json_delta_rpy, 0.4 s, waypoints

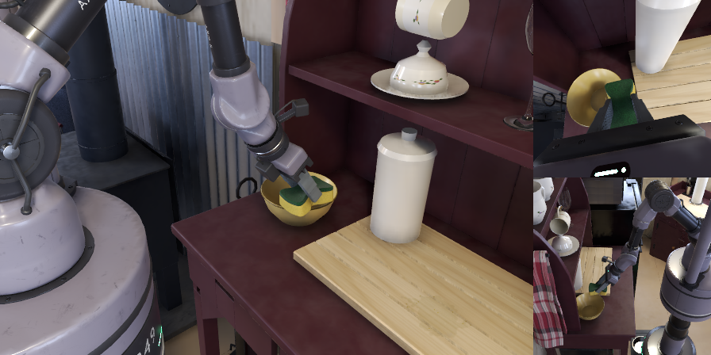R 355 392 119, 41 41 -82, 71 -70 1, 39. Camera 368 -424 605, -9 87 -49, 99 11 0

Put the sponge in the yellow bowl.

{"arm": {"position": {"x": -30.0, "y": 66.5, "z": 0.5}, "rotation": {"roll": 0.6, "pitch": -0.2, "yaw": 6.6}, "grip": 0.34}}
